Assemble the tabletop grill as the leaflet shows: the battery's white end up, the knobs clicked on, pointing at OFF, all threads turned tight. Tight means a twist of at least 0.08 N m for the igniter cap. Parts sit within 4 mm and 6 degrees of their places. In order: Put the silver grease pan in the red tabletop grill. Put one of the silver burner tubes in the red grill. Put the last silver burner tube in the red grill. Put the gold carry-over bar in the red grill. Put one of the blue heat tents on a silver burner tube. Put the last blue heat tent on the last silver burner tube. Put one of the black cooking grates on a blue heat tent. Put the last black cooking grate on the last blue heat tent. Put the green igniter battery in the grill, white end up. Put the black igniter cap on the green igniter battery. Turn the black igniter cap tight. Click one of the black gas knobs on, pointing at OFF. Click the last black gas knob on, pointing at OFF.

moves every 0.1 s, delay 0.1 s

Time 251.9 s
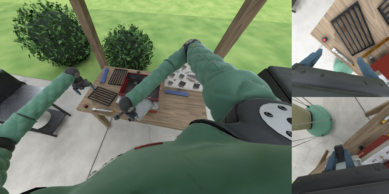C557 R474675313502600502421500561024e568581385 L372675378500600500593500536110e338620255 E479556

R487524463501472500500
R492538476501482500500
R498548488500491500500
R501551496
R502551500
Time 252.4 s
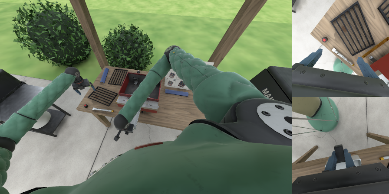C557 R469694297501600502402500519024e546594381 L373675378500600500593500537110e339620256 E479556

R502550500
R501544500e495523490
R501532500
R501516500
hold
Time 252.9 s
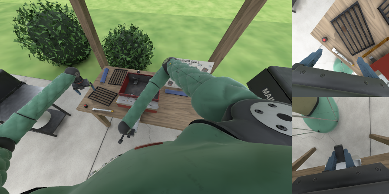C557 R468718297501600502402500520024e545606376 L373675378500600500593500536110e339620255 E479556

hold
R501498500501500500500
R502498500
R504500504502499500500
R507503509
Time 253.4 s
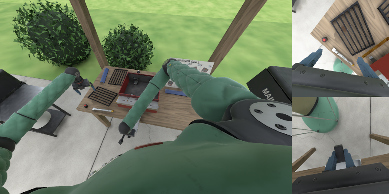C557 R469718297501600502402500520024e545606376 L373675378500600500593500536110e339620256 E479556

R508503515
R508501521501500500500e523497503
R508499528e532500501
R509499533e531494504
R508499534e521486507
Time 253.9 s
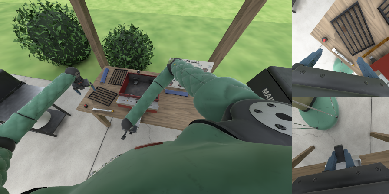C557 R472720308501600503402500519024e558605378 L373675378500600500593500536110e339620255 E479556

R508499535e516482508
R507499535500500500500e515482507
R508499534e514483506
R507498528
R506499522500500500510
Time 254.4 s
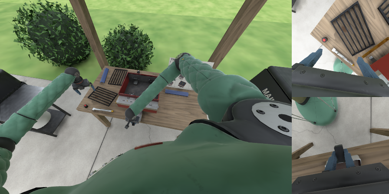C557 R476720327500600502402500519024e566596381 L372675378500600500593500537110e339620255 E479556

R504499511500500500508
R502498504
hold
R501499500503500500500
R501500501513500497500
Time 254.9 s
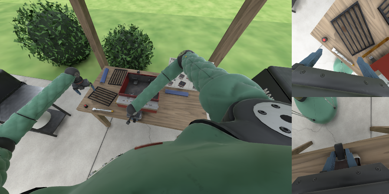C557 R476720332500600502402500519032e567595381 L372675378500600500593500536110e338620255 E479556

R502501503524500495500e483525492
R501500503529500495500
R503499504529500495500e477532487
R503497512519500497500e496524489
R505498519507500499500e512508496
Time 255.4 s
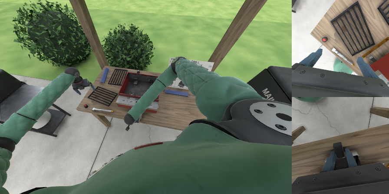C557 R477721334508590543402500519032e560608376 L372675378500600500593500536110e339620255 E479556

R507499525
R506499524501500500500
R506499522
R504498519
R503498514
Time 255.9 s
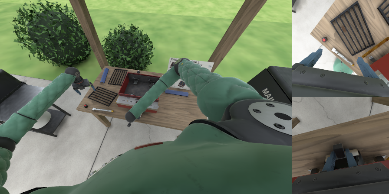C557 R479720346508588546402500519032e565604377 L372675378500600500593500536110e338620255 E479556

R504499511
R503499506
hold
hold
hold
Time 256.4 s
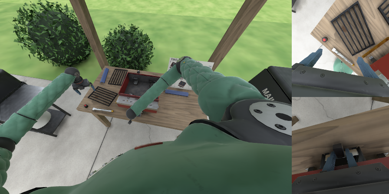C556 R480720350508589546402500519032e567603378 L372675378500600500593500537110e339620256 E479556

R502500502500500500513
hold
R501499502501500500500
hold
R500495497 L505503496500495500460
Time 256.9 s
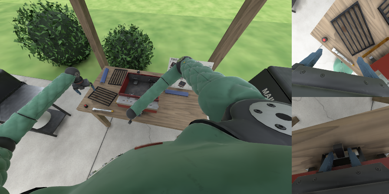C557 R480720350508589545402500519045e567603378 L372675378500600500593500536110e339620256 E479556

R499487487 L512512490500487500460
R497476477 L520522484500479500460
R496465474e490490505 L525528479500472500460
R504459479498500500500 L528532476500468500472
R516458487494500501500 L529534475500467500500
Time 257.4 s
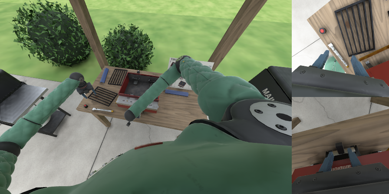C557 R478708341508589545402499519045e566599379 L381686370500600500574500567060e343630248 E479556

R529460491491500502500 L532536475500466501500
R537466492488500502500 L530534477500466501500
R541469491486500502500 L527531479500469500500e520526487
R542470489485500503500 L522526482500475500500
R542470489485500503500 L514517487500483500500
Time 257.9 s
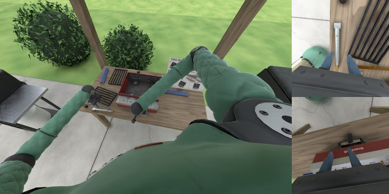C557 R493691337505596529402500519045e587587381 L394703359500600500528500596041e351643240 E479556

R542470489485500502500e563466485
R536473490487500502500e555468484 L501500498
R530478492489500502500
R520485494492500501500
R508493497
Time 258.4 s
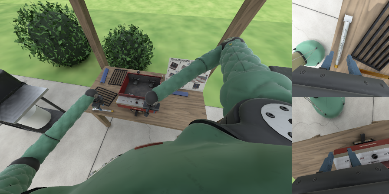C556 R514676332500600504402499519045e622570371 L397708356500600500513500599041e353647238 E479556

hold
hold
hold
hold
hold
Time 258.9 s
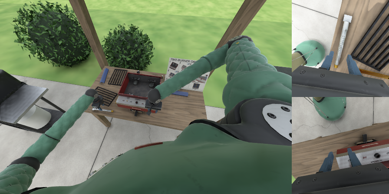C557 R515675331500600502402500519045e622570371 L397708356500600499513501599041e354647238 E479556

R502499499 L500497497
L500497497
hold
hold
L503510500501499501500
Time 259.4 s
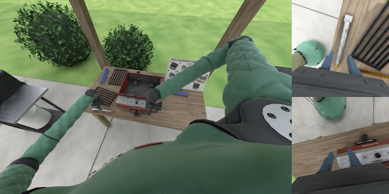C556 R515675331500600502402500519045e623570371 L397708356500600499513500599041e353647237 E479556

L506521500
L505525499
R500499498 L501524499
L500522498
L500518498
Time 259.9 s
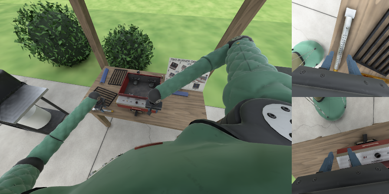C557 R515675331500600502402500519045e623570371 L399720356499600500512500599041e358651237 E479556

L500510499
hold
hold
L499499499500500500460
L499499499500500500460
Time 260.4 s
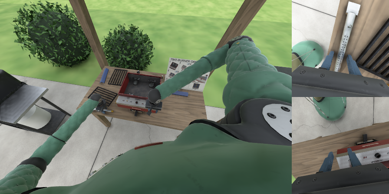C557 R515675331500600502402500519045e623570371 L399724356499600500512500599041e359652237 E479556

L500498499501500500460
L500498499501500500479
hold
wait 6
L499498500
hold
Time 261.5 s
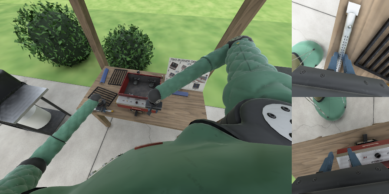C557 R515675331500600502402500519045e623570371 L399724356500600501512499599018e359652237 E479556

hold
L500499499
L500497499
L500484499e496495507
L500469499
L500455499
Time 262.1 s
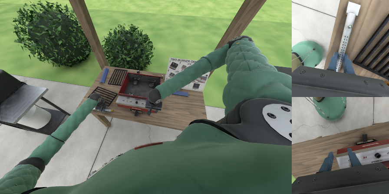C557 R515675331500600502402500519045e623570370 L399717357499600501512499599018e356649237 E479556

L500448497
L499443498e488486510
L500443499e488485513
L500442499
L500443499
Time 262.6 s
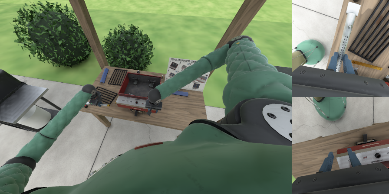C556 R515675331500600502402500519045e623570371 L399688356499600501512499599018e350642239 E479556

R500499499 L500451499
L500463499
L500478499
L500492498
L500498499
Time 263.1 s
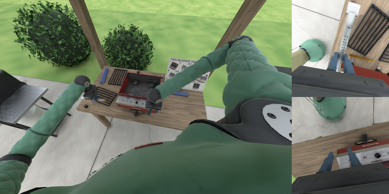C557 R515675331500600502402500519045e623570370 L399672356500600501512499599018e347639242 E479556

hold
hold
B503502496
B507506488
B512511479
B517515472
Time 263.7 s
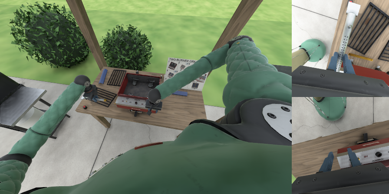C556 R515675332500600502402499519045e622570371 L399672357499600501512499599018e346639243 E479556

B522518464
B526522458
B530525453
B533526447
B534527445
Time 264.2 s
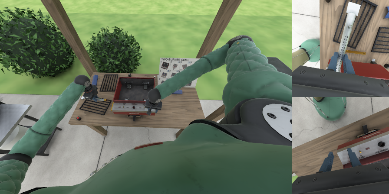C556 R515675332500600502402500519045e623570371 L399672357500600501512499599018e348639243 E479556

B534528444
B535528442
B534527445
B534527447
B532526449
